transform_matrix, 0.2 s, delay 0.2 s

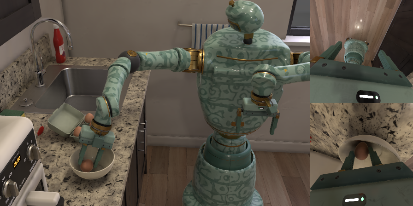R 625 -585 41, 29 -33 -90, -23 89 -40, 43. L 475 -6 104, 0 0 -100, 0 -100 0, 110. Camera 1485 -291 781, -86 -7 -50, -8 100 0
right matrix: -0.930 -0.232 0.286 0.625 -0.323 0.887 -0.329 -0.585 -0.177 -0.399 -0.900 0.041; gripper: 0.043
left matrix: 1.000 0.001 -0.001 0.475 0.001 -1.000 0.001 -0.006 -0.001 -0.001 -1.000 0.104; gripper: 0.110

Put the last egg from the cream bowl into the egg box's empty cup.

right matrix: -0.936 -0.264 0.234 0.613 -0.333 0.879 -0.340 -0.588 -0.116 -0.396 -0.911 0.102; gripper: 0.038
